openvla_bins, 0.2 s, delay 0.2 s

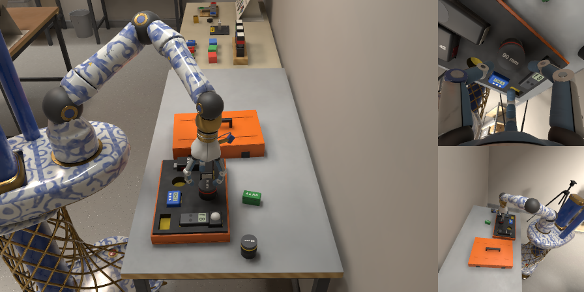R -49 95 1151, -10 81 58, 11 59 -80, 66, tips 0 -41 146, 36 21 146, -36 21 147. Base. Camera 916, -2 -79 -62

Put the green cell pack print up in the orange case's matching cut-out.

170 125 131 132 123 115 121 128 128 128 128 128 128 128 128 128 128 128 128
